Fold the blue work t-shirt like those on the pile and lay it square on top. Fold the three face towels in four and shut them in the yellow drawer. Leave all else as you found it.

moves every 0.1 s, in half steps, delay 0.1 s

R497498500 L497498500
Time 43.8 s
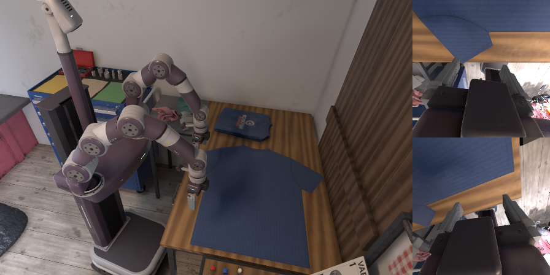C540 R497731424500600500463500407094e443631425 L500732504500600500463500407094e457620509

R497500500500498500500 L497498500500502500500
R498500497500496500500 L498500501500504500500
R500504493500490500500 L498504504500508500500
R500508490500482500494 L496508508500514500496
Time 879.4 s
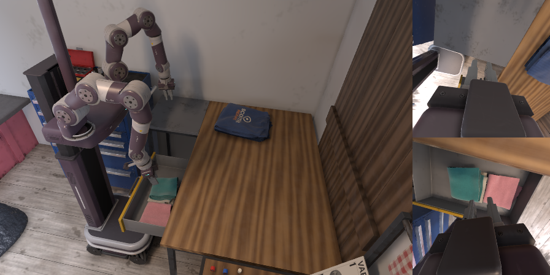C540 R446747463523596512523507403027e441623453 L450718607511599513599489498020e427595587

hold
hold
hold
B497501500
B487505500
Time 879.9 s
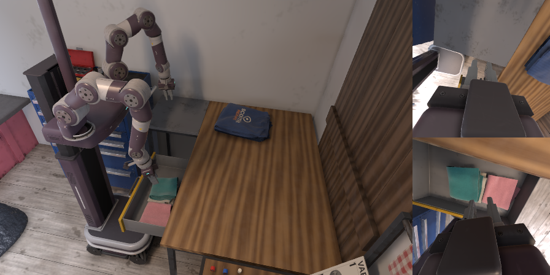C540 R446747463524597511525505403027e440622455 L450718607511599513599489498020e427595587

B473509500
B461513500
R488494504 B452516500
B447518499
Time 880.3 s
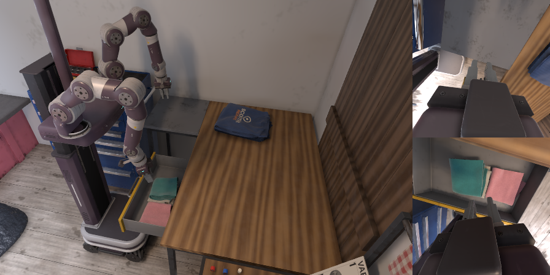C540 R437747468523597511525505403027e430622461 L441718612510599513599490498020e416595593

B444519499
B448518500
B453516500
B462513500
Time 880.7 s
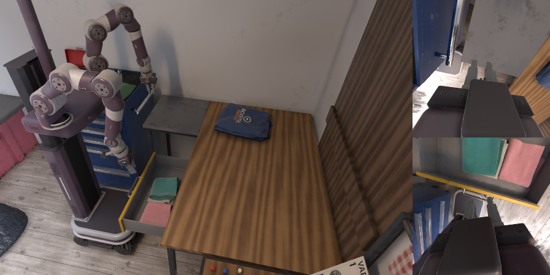C540 R414746481524597511525505403027e409622473 L418718625511599513599489498020e396595605

B474508500
B488504500
hold
hold
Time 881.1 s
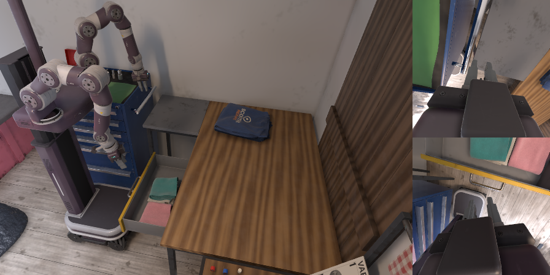C540 R402746487524596511525504403027e398622479 L406718632511599512599489498020e385595611

hold
hold
hold
hold
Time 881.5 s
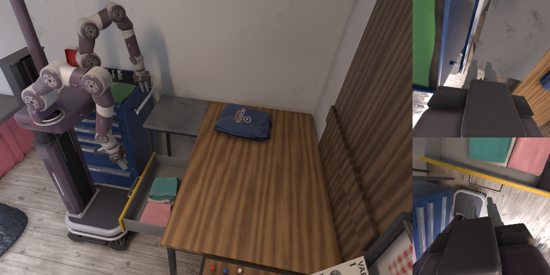C540 R404747487524597511525505403027e398622479 L409718631511599513599490498020e385595611

hold
hold
R499502498499498498500
R494504499496494495500
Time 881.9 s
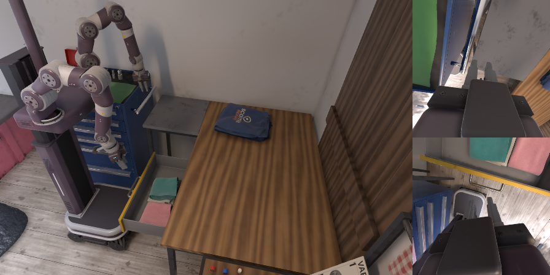C540 R404747487524597511525505403027e398622479 L408718631511599513599489498020e385595611

R493508500492490493500
R493512500490486490500
R493520500485480486500
R492524499483476483500
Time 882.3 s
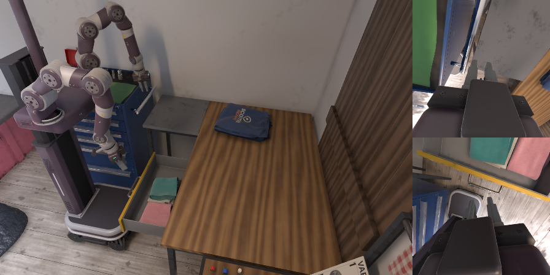C540 R403749487528596508532499405027e398626480 L408718631511599513599489498020e385595611

R490526500483472483500
R491528501483472483503
R491528501481474481500
R493526500481474481500
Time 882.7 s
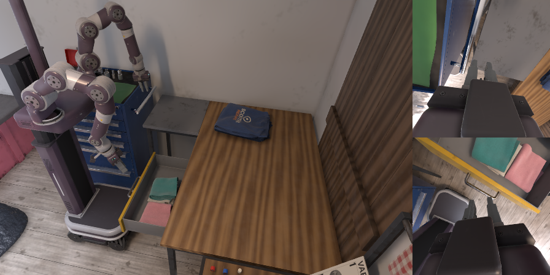C540 R401755487539592503549482415030e399636484 L408718631511599513599489498020e385595611

R494526502481474481500
R494528502481474481500
R494530499480474483500
R494530499477476485500
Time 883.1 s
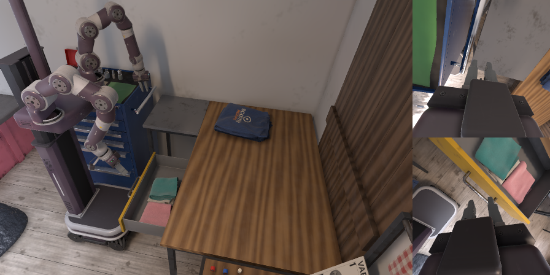C540 R401762488551586499561463430030e399649486 L408718631511599513599489498020e385595611

R494530499474478484500
R496532501472480486500
R496532501473482487500
R497534500472480486500
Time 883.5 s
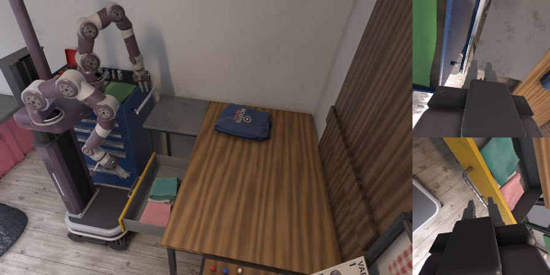C540 R400769488561579493567444451030e396663492 L408718631511599513599489498020e385595611

R497534500472480486500
R497534500473482487500
R500532500473482487500
R503532500476484488500
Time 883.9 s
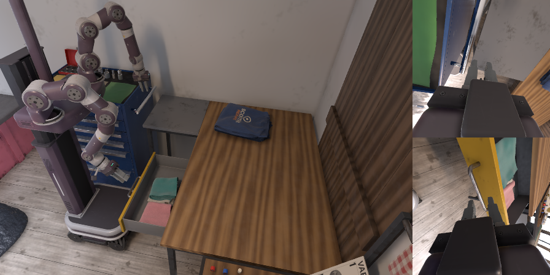C540 R400777488570570487566429474030e391676500 L408718631511599513599489498020e385595611

R510528497485490493500
R521522495
R521516495
R512510496
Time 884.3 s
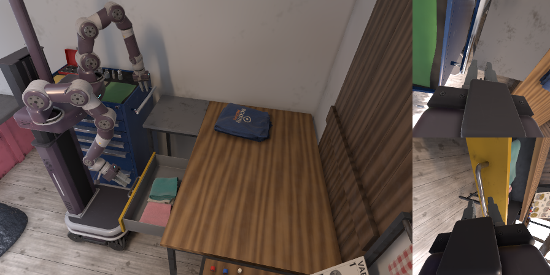C540 R403783488575564485563423489030e388684501 L408718631511599513599489498020e385595611

hold
hold
hold
R502500499
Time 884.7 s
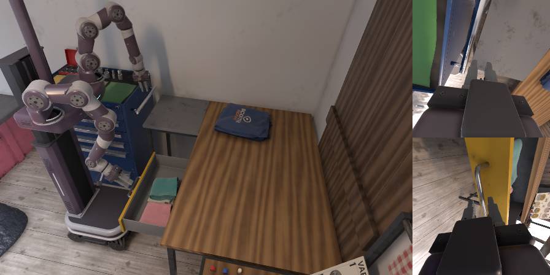C540 R405784487575564485563423488030e388685500 L408718631511599513599489498020e385595611

R505504496
R509508496
R512512496
R515514497503502500500
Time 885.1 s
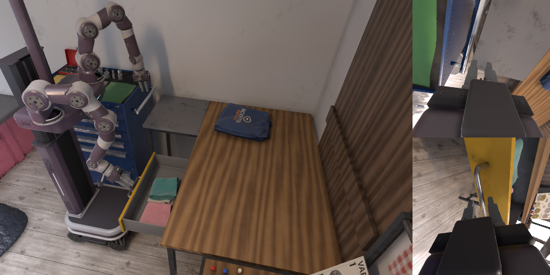C540 R407786487575564486563423488030e388685499 L408718631511599513599489498020e385595611

R515512497
R510508497500500500500
R503504498
hold
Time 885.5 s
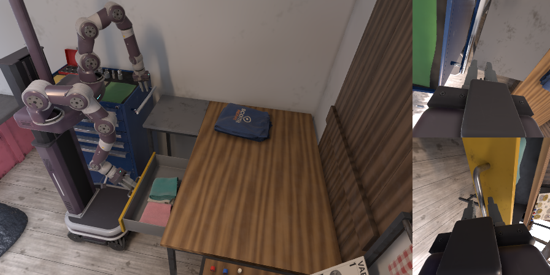C540 R410789486575564485563423487030e388687497 L408718631511599513599489498020e385595611

R499500498
hold
hold
R499498498500500500469
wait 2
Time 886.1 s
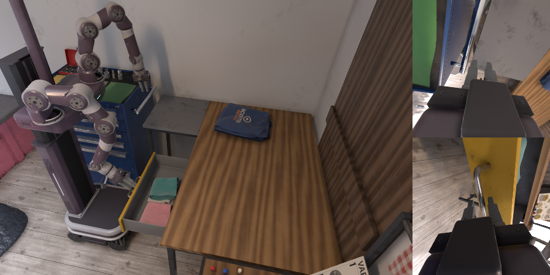C540 R410789486575564485563424487027e388687497 L408718631511599513599489498020e385595611

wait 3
R497502500
R502502499
R509502499
R519502496
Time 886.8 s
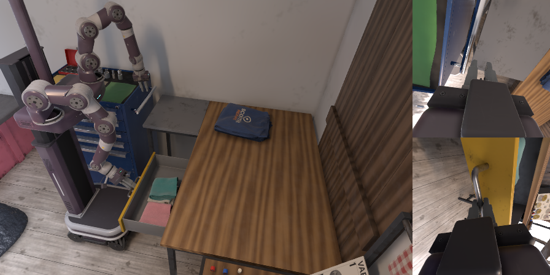C540 R410788486575564485563423488012e388687497 L408718631511599513599489498020e385595611

R530504493
R534504492
R536504491
R537504493
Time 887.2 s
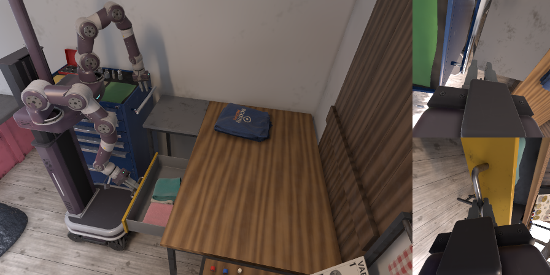C540 R415788485575564485563423488012e390685495 L408718631511599513599489498020e385595611

R535504494
R535504494
R537504493
R537504493
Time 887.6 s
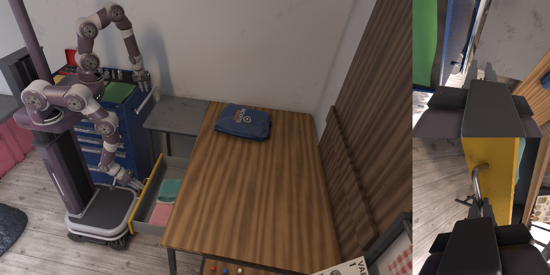C540 R423788483575564485563423488012e392684492 L408718631511599513599489498020e385595611

R535504494
R532504494
R528504494
R522504496
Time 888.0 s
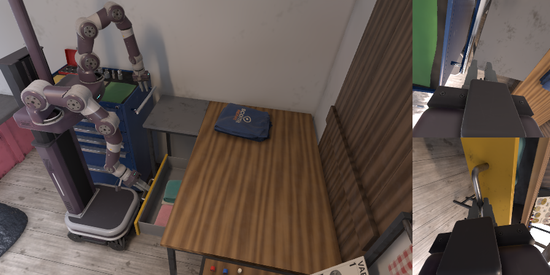C540 R431788482575564485563423488012e394683491 L408718631511599513599489498020e385595611

R516504498
R510504500
R506504501
hold
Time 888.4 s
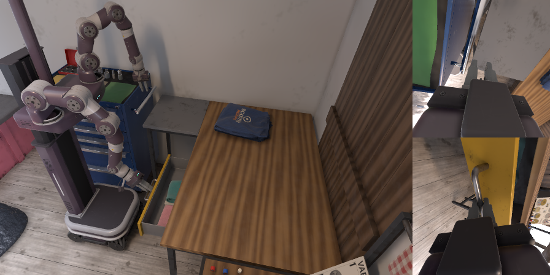C540 R434788481575564485563423488012e394683490 L408718631511599513599489498020e385595611

hold
R506504501
R510504500
R516504498
R520502497
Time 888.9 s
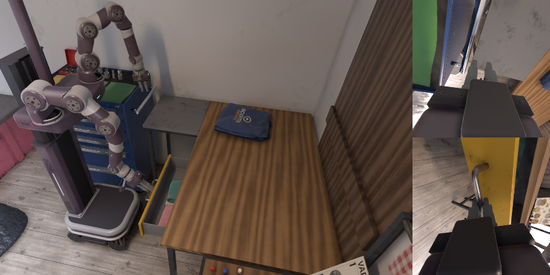C540 R435788481575564485563423488012e394683490 L408718631511599513599489498020e385595611

R529502496
R535502494
R536502496
R534502495503500500500
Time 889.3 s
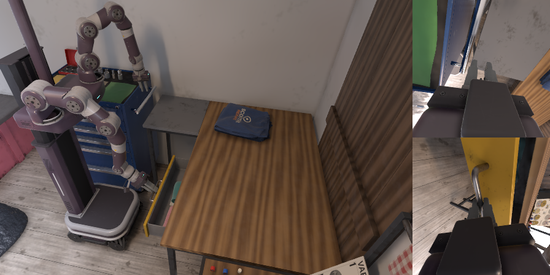C540 R442788480575564485563423488012e395683489 L408718631511599513599489498020e385595611

R536502496
R535502497
R534502495
R535502497
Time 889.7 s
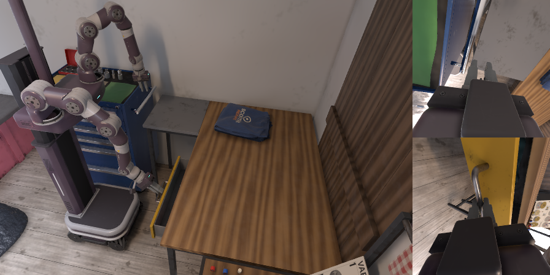C540 R450788478575564485563423488012e396683488 L408718631511599513599489497020e385595611

R535502497
R534502495
R535502497
R533502498
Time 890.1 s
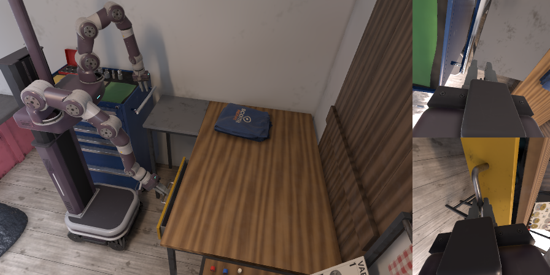C540 R458788476575564485563423488012e396684487 L408718631511599513599489498020e385595611

R526502498
R522502499
R513502501
R507502502
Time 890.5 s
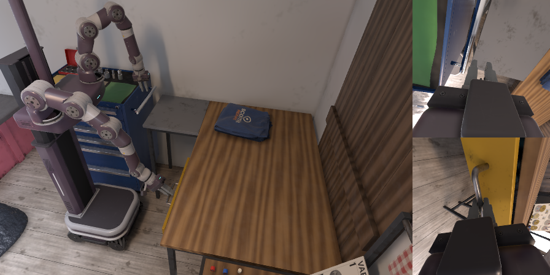C540 R464788475575564485563423488012e396686486 L408718631511599513599489498020e385595611

R505502504
hold
R501502504
hold
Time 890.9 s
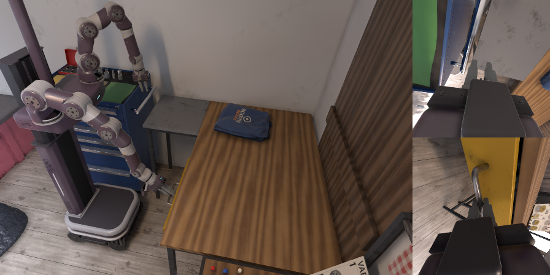C540 R464788475575564485563423488012e396687486 L408718631511599513599489498020e385595611

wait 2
R501502504
R502502503
R505502504
R507502502
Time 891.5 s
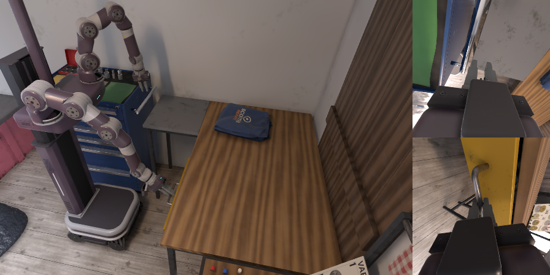C540 R464788475575564485563423488012e396687486 L408718631511599513599489498020e385595611

R507502502
R507502502
R507502502
R505502504
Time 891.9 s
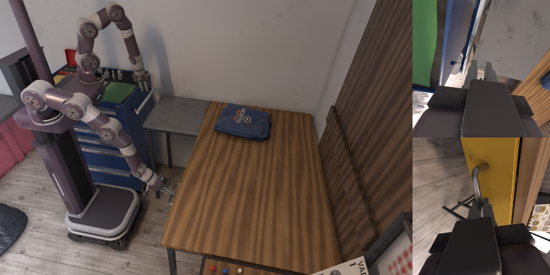C540 R466788475575564485563423488012e396687486 L408718631511599513599489498020e385595611

R505502504
R505502504
R502502503
R501502504
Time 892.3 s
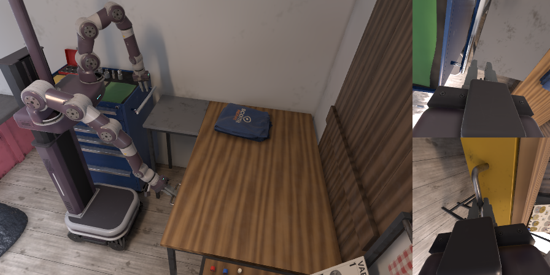C540 R468788474575564485563423488012e396688486 L408718631511599513599489498020e385595611

R501502504
R497498500500500500500
hold
hold
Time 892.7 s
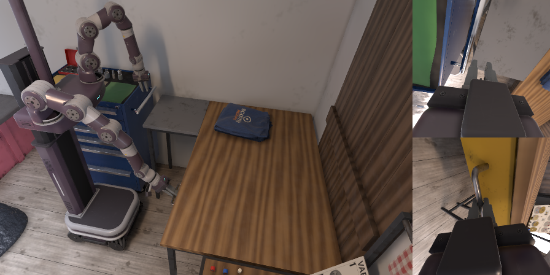C540 R470788474575564485563423488012e396689486 L408718631511599513599489498020e385595611

hold
hold
hold
hold
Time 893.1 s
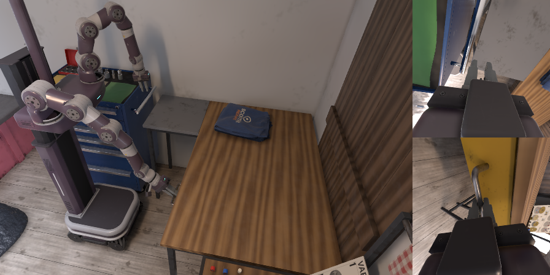C540 R470788474575564485563423488012e396689486 L408718631511599513599489498020e385595611

hold
R496498501
R498498501
R500498500
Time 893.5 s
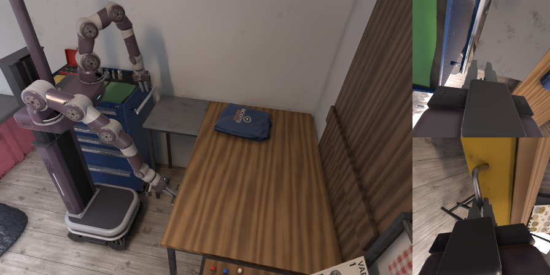C540 R470788474575564485563423488012e396689486 L408718631511599513599489498020e385595611

R502498499
R504498499
hold
hold
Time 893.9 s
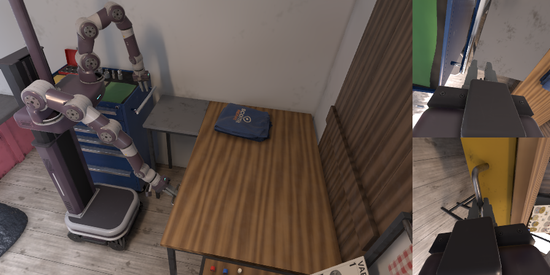C540 R470788474575564485563423488012e396689486 L408718631511599513599489498020e385595611

hold
R499498498
hold
hold
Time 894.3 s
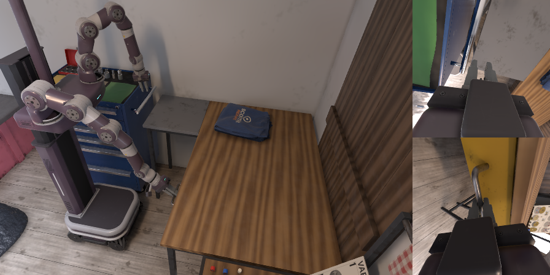C540 R470788474575564485563423488012e396689486 L408718631511599513599489498020e385595611

hold
R500498500500500500504
hold
R500498500500500500514
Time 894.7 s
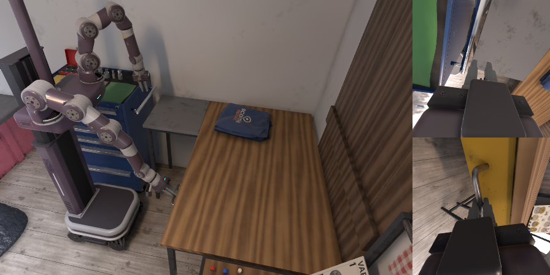C540 R470788474575564485563423488012e396689486 L408718631511599513599489498020e385595611

hold
R497498500500500500508
R491490501
R482482503
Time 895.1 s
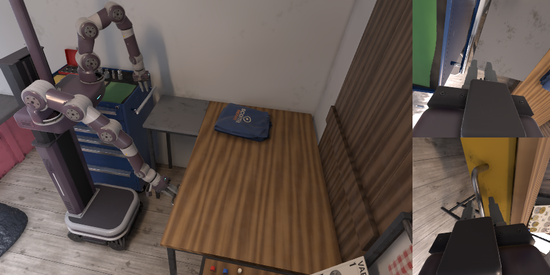C540 R470788474575564485563424488034e396689486 L408718631511599513599489498020e385595611

R469472505
R459462508
R454460509501500502500
R456460507502500503503
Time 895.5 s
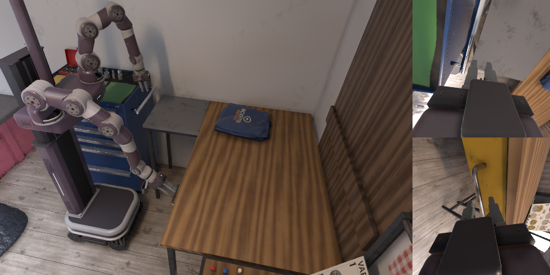C540 R464782475575564485563423488034e399679486 L408718631511599513599489498020e385595611

R459460505502500506500
R461462504500500507500
R460460502501500509500
R460458502503500508500
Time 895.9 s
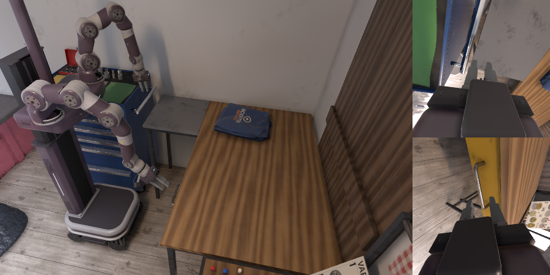C540 R455774477572567486566426488037e401667486 L408718631511599513599489498020e385595611

R462460503503500508500
R462460503501500509504
R460458502501500509500
R460458502503500508500
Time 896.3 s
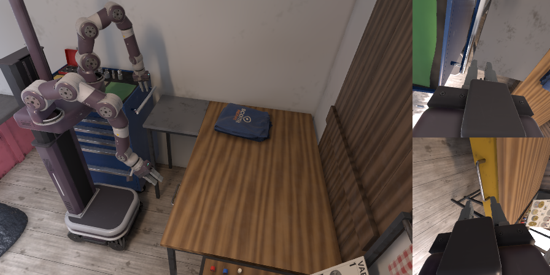C540 R446765477568572487571431486041e402654486 L408718631511599513599489498020e385595611

R461460501503500508500
R458462501501500509505
R460460502500500507500
R458460501501500509500
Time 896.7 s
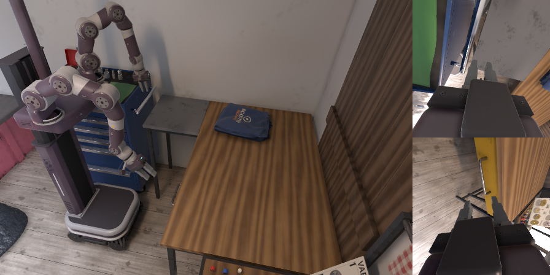C540 R437756478564576488575435485046e401643485 L408718631511599513599489498020e385595611

R458460501501500509500
R460464499501500509504
R466468500502500506500
R473474500501500504500
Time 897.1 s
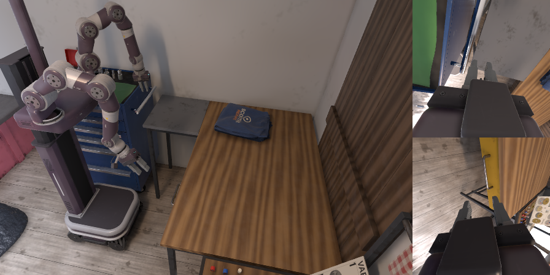C540 R429747478559580489579440485050e399632485 L408718631511599513599489498020e385595611

R483484500
R490490500501500502500
R494494499501500502500
hold
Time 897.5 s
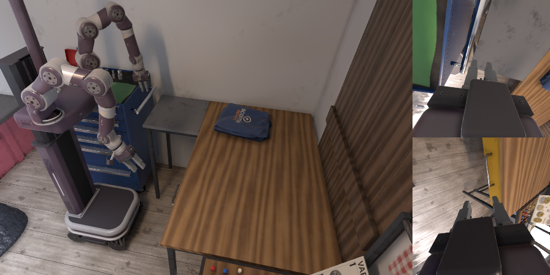C540 R425743478557581489580442484050e397627484 L408718631511599513599489498020e385595611

hold
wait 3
R496500498
hold
hold
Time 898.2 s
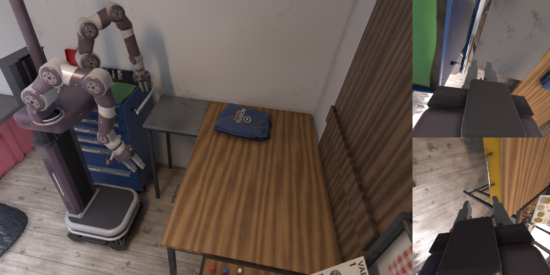C540 R424743478557582489580442484050e397627484 L408718631511599513599489498020e385595611

R499498498500500500540 L497498500500500500540
R499498498500500500540 L497498500500500500540
R499498498500500500540 L499498498500500500540
L499498498500500500534
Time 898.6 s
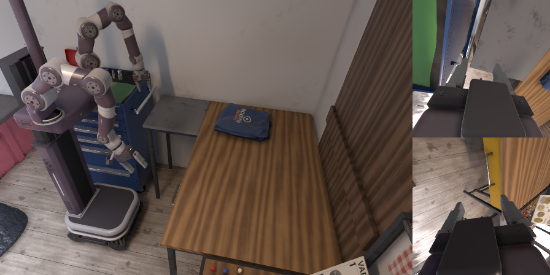C540 R424743478556582489580443484090e397627484 L408718631511599513599490498060e385595611

hold
hold
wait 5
L498498497
hold
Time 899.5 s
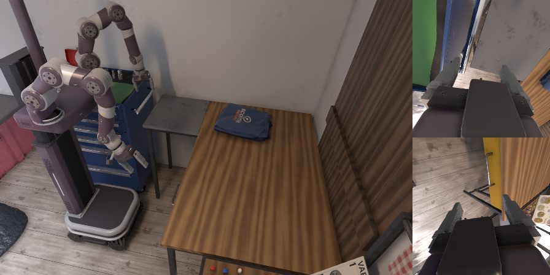C540 R424743478556582489580443484093e397627484 L408718631511599513599490498094e385595612

hold
hold
hold
hold
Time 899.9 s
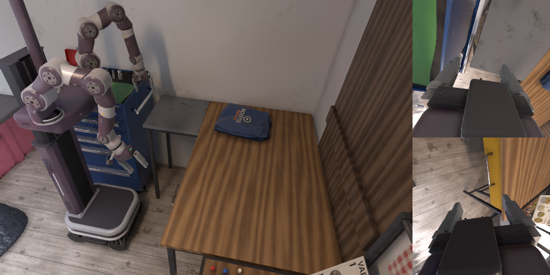C540 R424743478556582489580443484093e397627484 L408718631511599513599490498094e385595611

hold
hold
hold
hold
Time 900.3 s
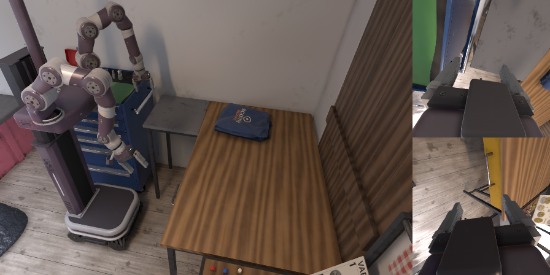C540 R424743478556582489580443484093e397627484 L408718631511599513599490498094e385595611

done
